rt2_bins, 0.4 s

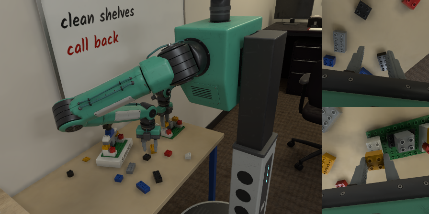R 440 -117 90, -1 1 -100, 0 -100 -1, 31. L 325 153 112, 1 0 -100, -88 -47 0, 44. Base. Camera -375 888 817, 58 -69 -43, -79 -62 -6

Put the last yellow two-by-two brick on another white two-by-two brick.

0 134 128 117 128 127 141 255 128 128 128 128 128 128 154 128 128 128
